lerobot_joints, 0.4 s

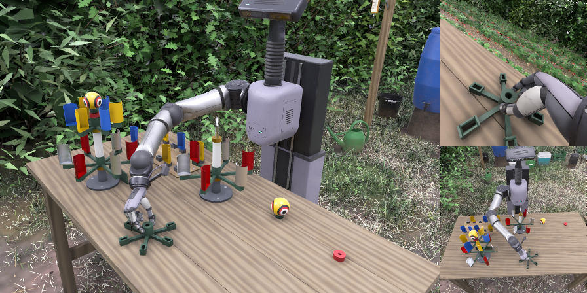R joints 79 24 88 65 -88 -34 33, 633 50 35, -13 50 -86, 97 26 0, 17, tips 13 18 105, 13 58 106, 5 36 62, -8 34 55. Torso joints 674. Base. Camera 1062 841 686, -61 -68 -41, -75 66 2
{"j1.pos": 78.7, "j2.pos": 23.7, "j3.pos": 88.3, "j4.pos": 65.4, "j5.pos": -88.3, "j6.pos": -33.5, "j7.pos": 33.0, "grip.pos": 21, "thumb_x.pos": 13.1, "thumb_y.pos": 17.6, "thumb_z.pos": 104.7, "index_x.pos": 12.8, "index_y.pos": 58.4, "index_z.pos": 105.6, "middle_x.pos": 5.4, "middle_y.pos": 36.4, "middle_z.pos": 62.3, "ring_x.pos": -8.3, "ring_y.pos": 33.8, "ring_z.pos": 55.4, "t1.pos": 673.6, "forward.pos": 0.0, "left.pos": 0.0, "turn_left.pos": 0.0}

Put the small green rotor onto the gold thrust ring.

{"j1.pos": 83.5, "j2.pos": 25.8, "j3.pos": 92.7, "j4.pos": 67.8, "j5.pos": -80.5, "j6.pos": -42.5, "j7.pos": 24.1, "grip.pos": 0, "thumb_x.pos": 15.1, "thumb_y.pos": 43.6, "thumb_z.pos": 96.7, "index_x.pos": 16.5, "index_y.pos": 33.2, "index_z.pos": 96.1, "middle_x.pos": 5.4, "middle_y.pos": 36.5, "middle_z.pos": 57.1, "ring_x.pos": -8.2, "ring_y.pos": 33.8, "ring_z.pos": 51.2, "t1.pos": 673.5, "forward.pos": -0.2, "left.pos": -0.1, "turn_left.pos": 0.0}
